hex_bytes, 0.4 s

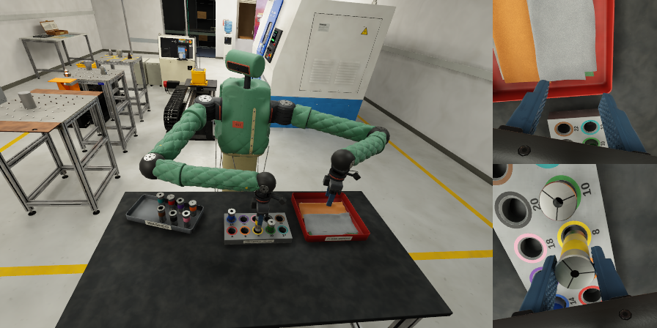R 115 785 731, -1 100 0, 4 0 -100, 37. L 422 690 786, 0 100 -1, -22 -1 -98, 56. Base. Camera 1747, 4 56 83, 100 -7 0

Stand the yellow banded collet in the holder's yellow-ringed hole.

7FC7F689F800800800C178008008008008008007DB800800800
